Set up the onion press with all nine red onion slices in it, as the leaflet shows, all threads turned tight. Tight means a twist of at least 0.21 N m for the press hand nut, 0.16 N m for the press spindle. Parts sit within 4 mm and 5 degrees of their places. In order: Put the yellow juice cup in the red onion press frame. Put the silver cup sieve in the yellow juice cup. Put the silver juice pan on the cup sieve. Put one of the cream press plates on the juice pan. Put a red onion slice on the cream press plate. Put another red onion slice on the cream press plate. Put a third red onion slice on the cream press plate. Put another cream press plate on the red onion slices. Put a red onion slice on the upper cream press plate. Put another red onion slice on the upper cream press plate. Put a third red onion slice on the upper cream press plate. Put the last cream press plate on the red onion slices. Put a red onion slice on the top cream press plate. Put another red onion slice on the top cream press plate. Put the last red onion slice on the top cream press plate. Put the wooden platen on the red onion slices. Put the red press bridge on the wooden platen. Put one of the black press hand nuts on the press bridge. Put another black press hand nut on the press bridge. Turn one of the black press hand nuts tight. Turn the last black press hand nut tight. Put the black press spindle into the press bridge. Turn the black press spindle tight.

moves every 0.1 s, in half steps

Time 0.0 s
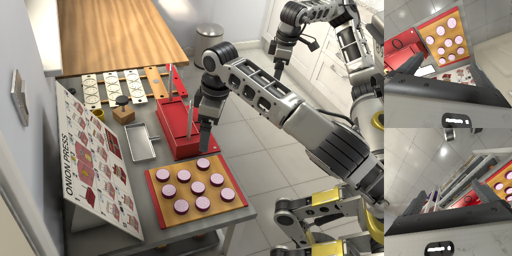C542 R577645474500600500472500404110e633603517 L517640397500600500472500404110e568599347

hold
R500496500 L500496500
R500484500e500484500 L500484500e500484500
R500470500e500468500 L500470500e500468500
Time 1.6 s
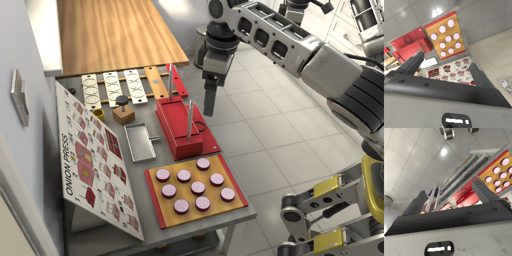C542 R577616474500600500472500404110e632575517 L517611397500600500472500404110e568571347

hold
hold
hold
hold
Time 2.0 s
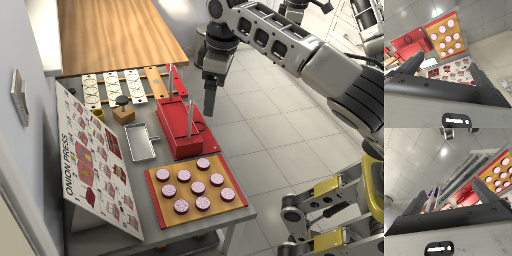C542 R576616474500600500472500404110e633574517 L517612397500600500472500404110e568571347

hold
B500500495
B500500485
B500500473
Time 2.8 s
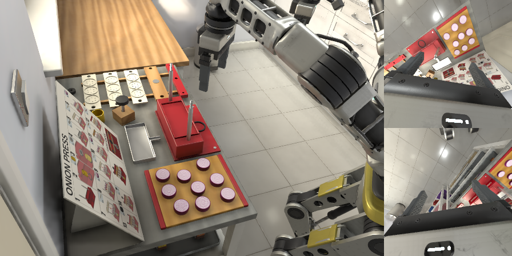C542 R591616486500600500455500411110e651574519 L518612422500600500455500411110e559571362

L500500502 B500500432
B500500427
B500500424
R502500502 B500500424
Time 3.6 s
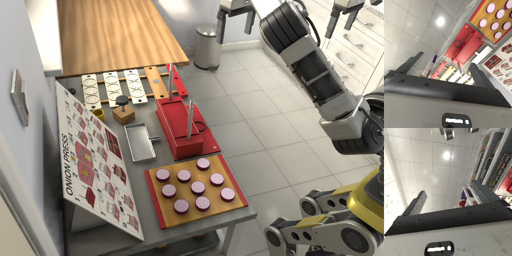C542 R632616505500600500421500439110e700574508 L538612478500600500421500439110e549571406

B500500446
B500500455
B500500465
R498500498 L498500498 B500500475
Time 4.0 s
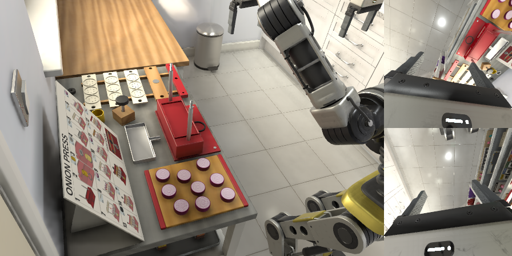C542 R645616506500600500413500450110e714574499 L548612492500600500413500450110e551571420

B500500486
R498500500 L497500496 B502500496
R498500500 B507500501
B515500501
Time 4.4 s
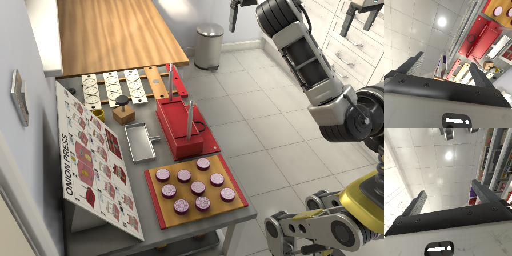C542 R645616508500600500413500451110e716574499 L548611494500600500413500451110e550571423

B525500500
B533500499
B541500500
B547500500
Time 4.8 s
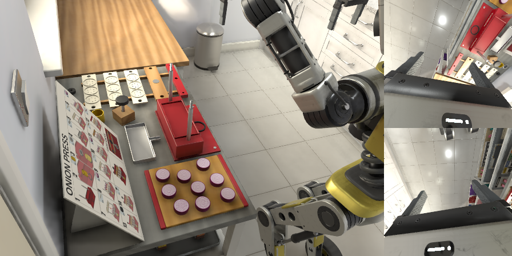C542 R637616522500600500413500451110e709574511 L541611508500600500413500451110e543571435

B553500500
B558500500
B562500500
B565500500
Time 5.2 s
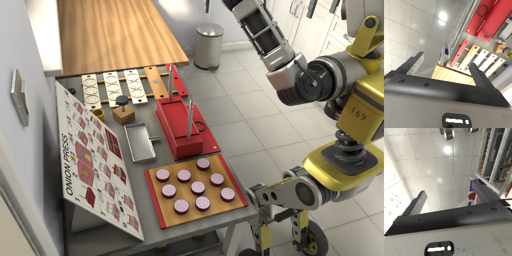C542 R626616542500600500413500451110e697574533 L530612528500600500413500451110e531571458

B567500500
B568500499
B568500499
B566500500
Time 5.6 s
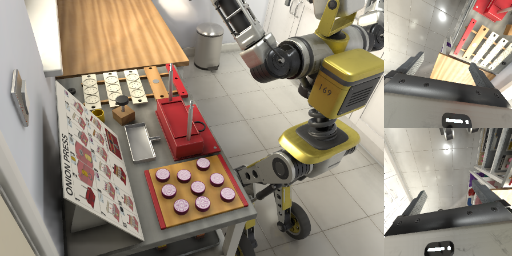C542 R610616572500600500413500451110e682574560 L513612559500600500413500452110e516571484

B564500500
B560500500
B555500500
B550500500
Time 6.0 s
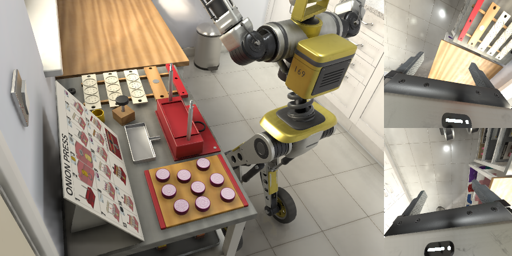C542 R597616595500600500413500451110e669574583 L500612582500600500413500451110e503571508

B544500500
B536500500
B528500500
B520500500
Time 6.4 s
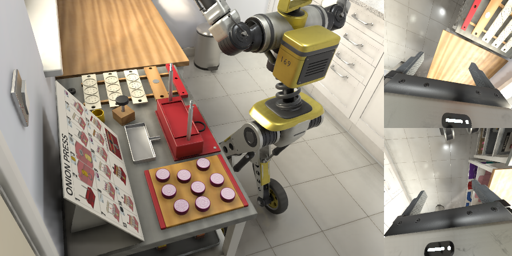C542 R590616608500600500413500451110e661574598 L493612595500600500413500451110e495571523

B512500500
hold
B500500504
B499500510
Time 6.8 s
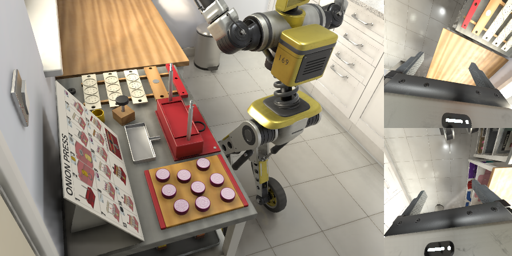C542 R588616609500600500413500451110e659574601 L492612595500600500413500451110e493571525

B500500516
B501500521
B501500527
R498500500 B500500533
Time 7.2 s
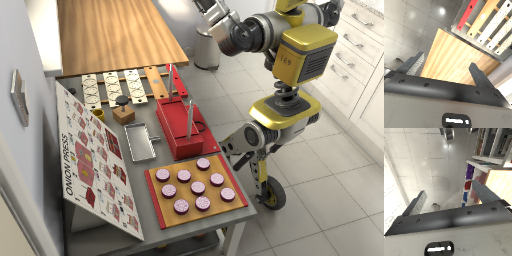C542 R581616609500600500417500445110e653574605 L485612588500600500417500445110e492571519

B500500539
B500500544
L498500498 B500500548
B500500553
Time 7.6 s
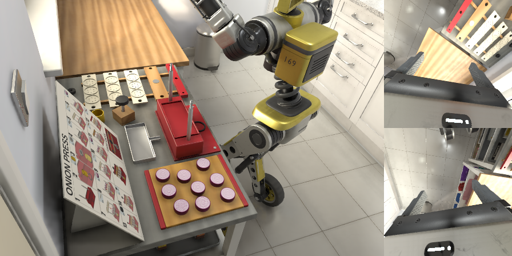C542 R566616606500600500425500433110e639574612 L475612572500600500425500433110e492571505

B500500558
B500500562
B500500565
B500500569
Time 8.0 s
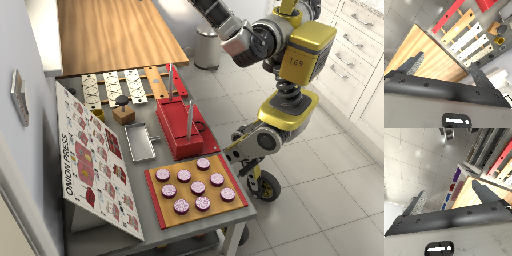C542 R548616599500600500440500420110e619574619 L465612547500600500440500420110e494571485

R500500498 B500500572
B500500575
B500500578
R500500500 B500500580
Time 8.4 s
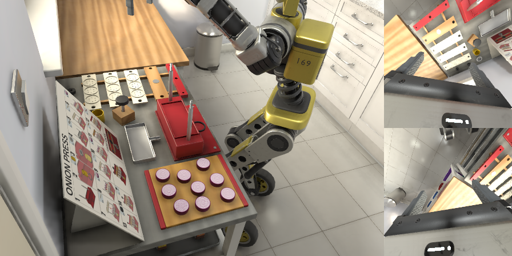C542 R528616585500600500461500408110e592574622 L460612516500600500460500408110e502571463

B500500581
B500500582
B500500583
B500500583
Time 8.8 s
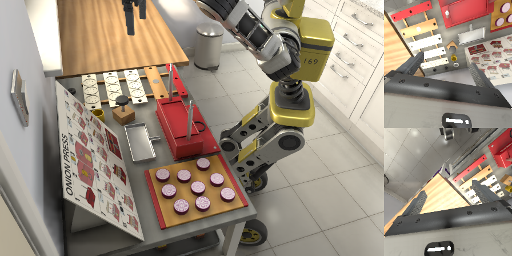C542 R510616566500600500485500401110e564574618 L462612481500600500485500401110e517571442

B500500583
B500500583
B500500582
B500500580
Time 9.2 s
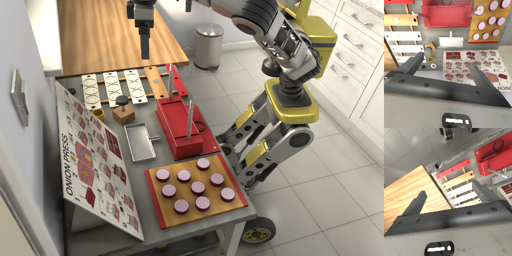C542 R499616543500600500511500401110e537574606 L473612449500600500511500401110e537571424

B500500578
B500500576
B500500574
B500500571
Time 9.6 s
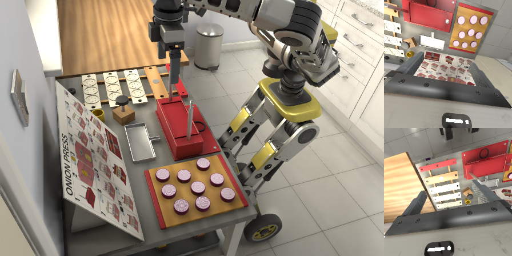C542 R493616520500600500534500406110e515574590 L491612422500600500534500406110e558571413

B500500567
B500500563
B500500559
B500500555
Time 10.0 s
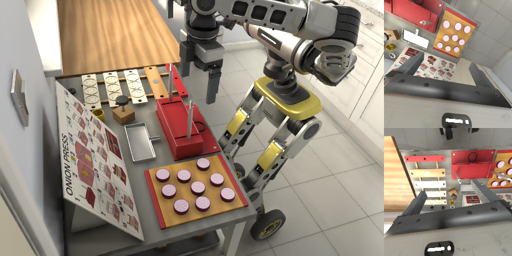C542 R493616500500600500551500414110e500574573 L509612404500600500551500414110e578571408

B500500551
B500500546
B500500540
B500500535
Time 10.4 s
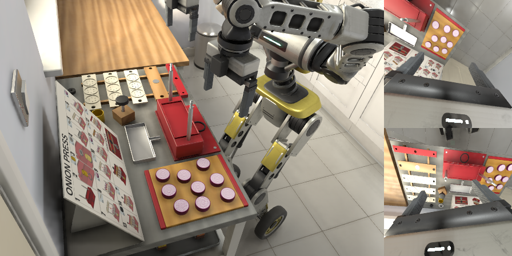C542 R495616487500600500563500422110e492574559 L524612394500600500562500422110e593571407

R498500502 L498500502 B500500530
B500500524
B500500518
R500500502 L498500500 B500500512
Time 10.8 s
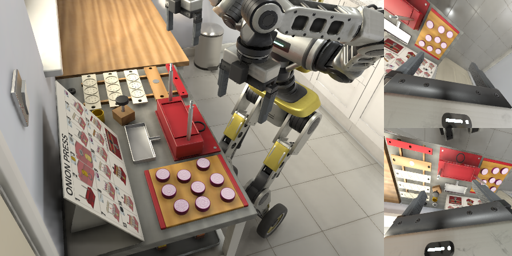C542 R497616480500600500568500426110e488574551 L532612389500600500568500426110e600571407

B500500506
hold
hold
R475522497498502502460
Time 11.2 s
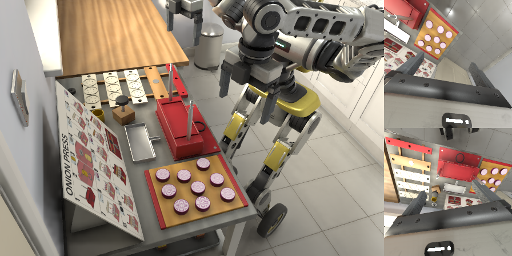C542 R496616480500600500568500427110e488574550 L533612389500600500568500427110e601571407

R448546494496504503460
R427566492496508503464
R415576490497508505500
R411580491495508505500e480534502
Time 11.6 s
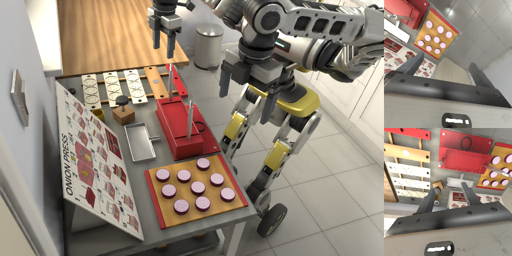C542 R482629478497600498565500424062e483582551 L533612389500600500568500427110e601571407

R409580491495510507500
R408580489495510507500
R408582489495508507500
R408582489495508507500
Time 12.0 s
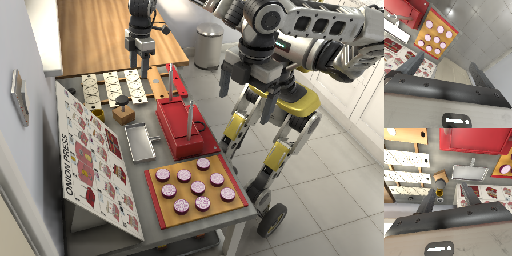C542 R459650476492600494558500419062e479590550 L533612389500600500568500427110e601571407

R408580489495508507500
R408580489495508507500e486530472
R408580489495510507500
R410578489495510507500
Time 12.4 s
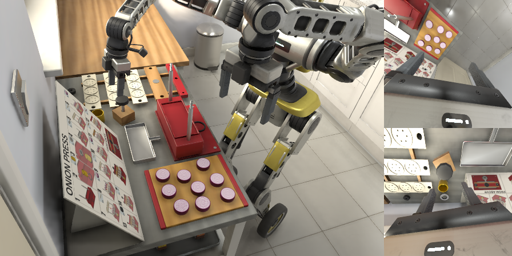C542 R439668474487599492552500415062e475598543 L533612389500600500568500427110e601571407

R415574490495508507500
R433558491495506505500
R454540493497504505500
R476520494
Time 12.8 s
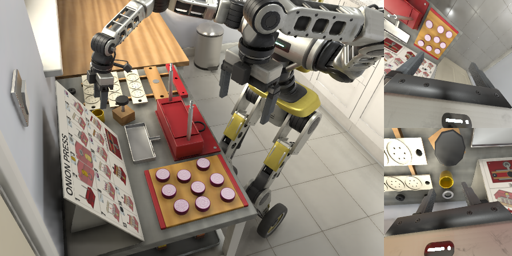C542 R426679472484598491549500413062e473607536 L533612389500600500568500427110e601571407

hold
hold
hold
hold
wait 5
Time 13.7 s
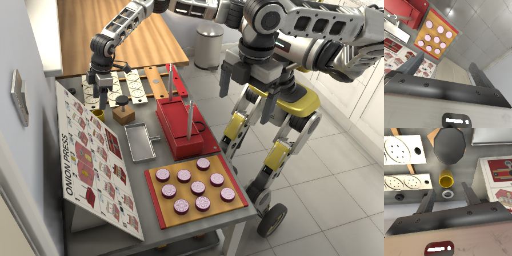C542 R425680472483598491549500413062e473607535 L533612389500600500568500427110e601571407

R496520499
R490542500
R488552500
R490550500
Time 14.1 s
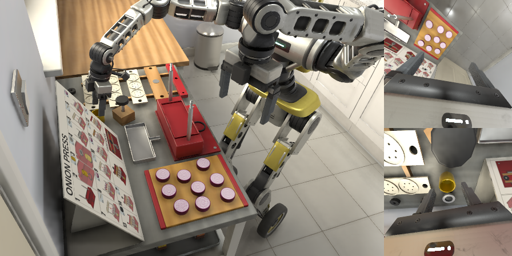C542 R423688472484598491549500413062e473611533 L533612389500600500568500427110e601571407

R491544498
R493536497
R496520499
R498506500
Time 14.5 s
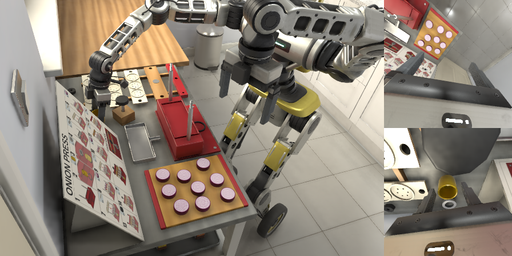C542 R422695472483598491549500413062e473616531 L533612389500600500568500427110e601571407

hold
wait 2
R500500500500502500479
hold
hold
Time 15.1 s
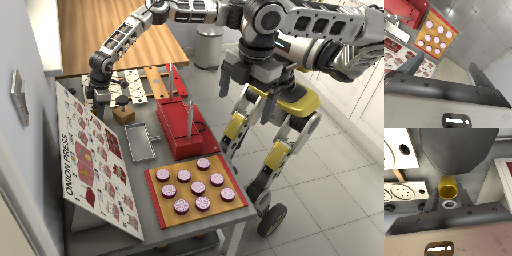C542 R422695472483598491548500412042e473616531 L533612389500600500568500427110e601571407

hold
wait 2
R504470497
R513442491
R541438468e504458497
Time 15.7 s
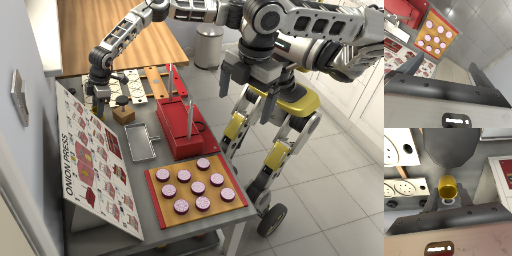C542 R423688471483598491548500413042e473613532 L533612389500600500568500427110e601571407

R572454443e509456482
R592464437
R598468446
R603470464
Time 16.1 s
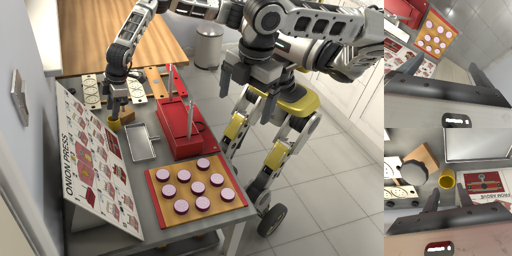C542 R442679459483598491548500412041e475604528 L533612389500600500568500427110e601571407

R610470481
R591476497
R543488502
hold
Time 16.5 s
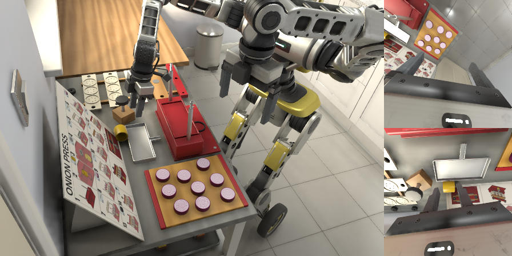C542 R460675456483598491549500413041e476598530 L533612389500600500568500427110e601571407

R498502500
hold
R500500500500500500523
R489510494500504500500
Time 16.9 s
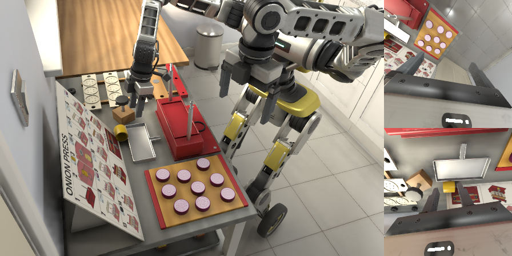C542 R460675456483598491548500412059e476598530 L533612389500600500568500427110e601571407

R475522488500512500500
R462532483500516500500
R455538478500518500500
R460536481500518500500
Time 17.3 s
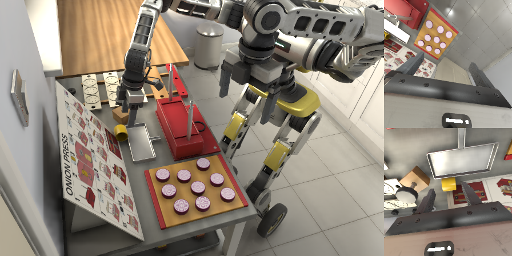C542 R452681453482598493538500408064e476603523 L533612389500600500568500427110e601571407

R471526485500514500500
R484514491
hold
hold
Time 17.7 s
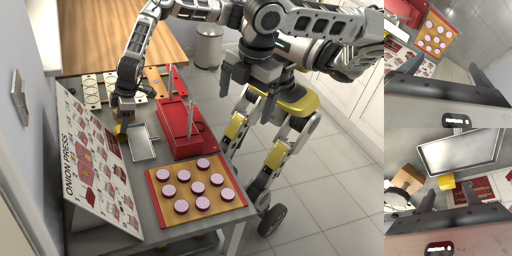C542 R448685451482598494532500405064e476606519 L533612389500600500568500427110e601571407

R498500500
R498500500500502500500
hold
hold
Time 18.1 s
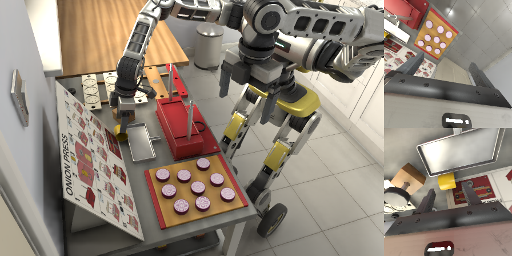C542 R448685451482598494532500405064e476606519 L533612389500600500568500427110e601571407

R496526499
R489550498
R489556498500502500500
R491546498
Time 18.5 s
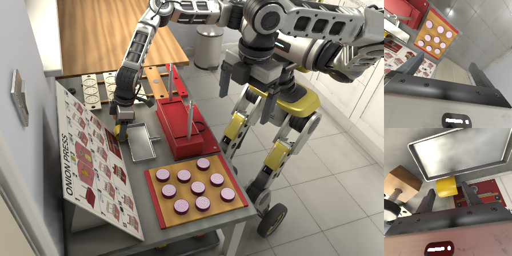C542 R446693450482598494531500405064e476612517 L533612389500600500568500427110e601571407

R494526499500502502500
R498508500
R500500500
hold
hold
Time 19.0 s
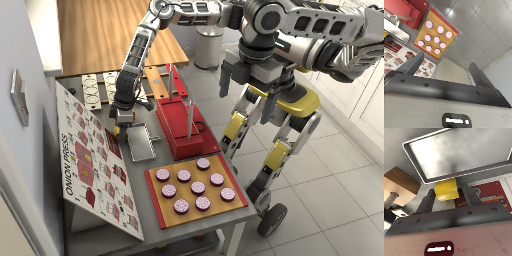C542 R445697450481598495530500405064e476614516 L533612389500600500568500427110e601571407

hold
R500500500500500500474
hold
hold
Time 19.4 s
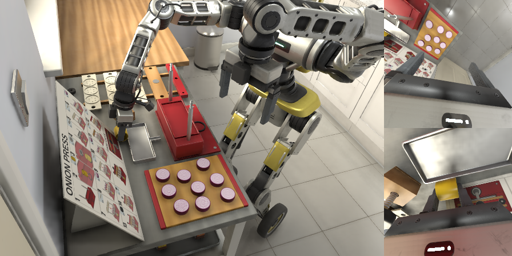C542 R445697450481598495530500405042e476614516 L533612389500600500568500427110e601571407

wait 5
R500500502
hold
hold
hold
R500468500 L500500500500500500460
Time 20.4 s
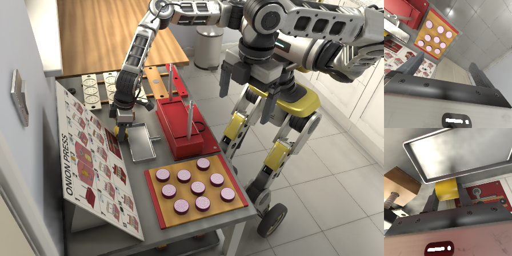C542 R445697451481598495530500405042e476614516 L533612389500600500568500427110e601571407

R504432497496498499500 L496502503502498500460
R524410479483492497500e498448533 L481510516514488499460
R548404462471486496500 L457520531528476499485
R561400449462482495500 L428534547545460501500
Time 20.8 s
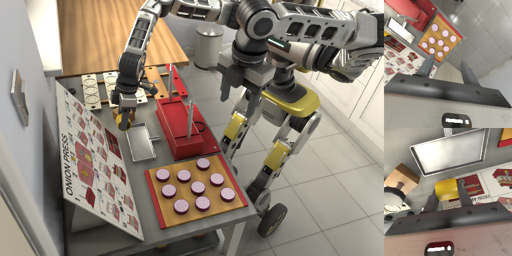C542 R451679446484597481536488407042e476604523 L528614393500599511575507434062e595574407

R567402446460480493500 L407540559558446505500
R569404446460478492500 L396542563563438510500
R569404446457476490500 L390542562564432516500e477554478
R569404448459476490500 L391538558559430519500
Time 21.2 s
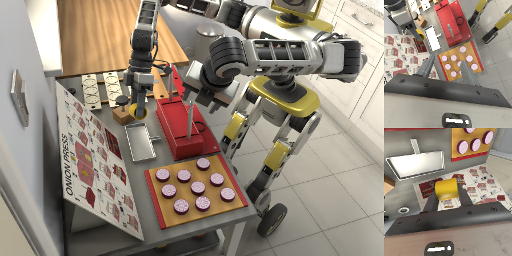C542 R466657434495587450548459423042e475599533 L506623406479584551593533483062e584587404

R566410453462478491500e500496518 L399532548551434521500
R552430463470482492500e500498510 L425522535538448519500
R534452477480488494500 L451514522525464513500
R516476489491494498500 L475504509512480508500
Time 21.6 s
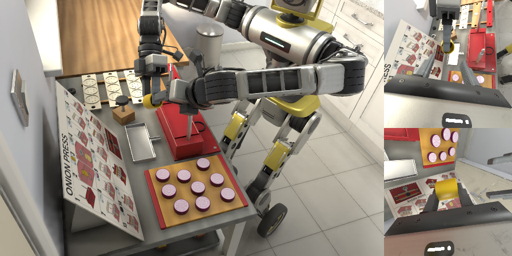C542 R478641426507573432555440441042e475599535 L489628414448562558585542531062e587593399

hold
hold
R498502500500500500500
hold
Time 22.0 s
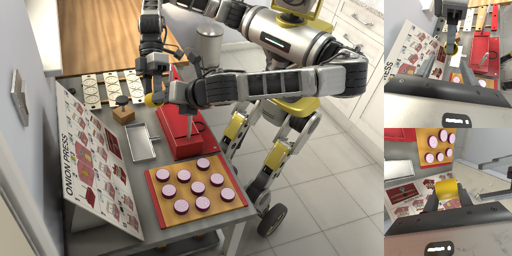C542 R478640426508572432555440442042e475599535 L488628415445561557584543534062e588594399

hold
hold
L490512524505494495500
L480524545510490490500
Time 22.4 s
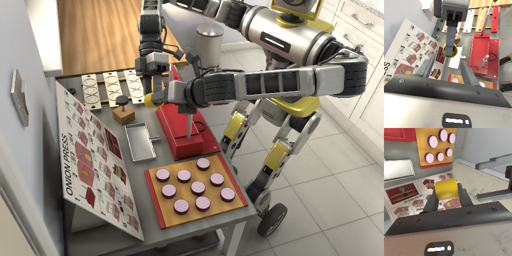C542 R478640426508572432555440442042e475599535 L486630418445561558584540538062e588593399

L476530545509492492500
L475530538503494495500
R502500500 L476528531502498498500
L478524525
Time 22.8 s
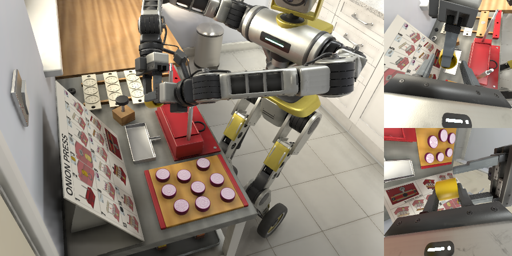C542 R478640426508572432555440442042e475599535 L481637426446561558584535541062e583595401

L486516513
hold
hold
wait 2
L500500500500500500479
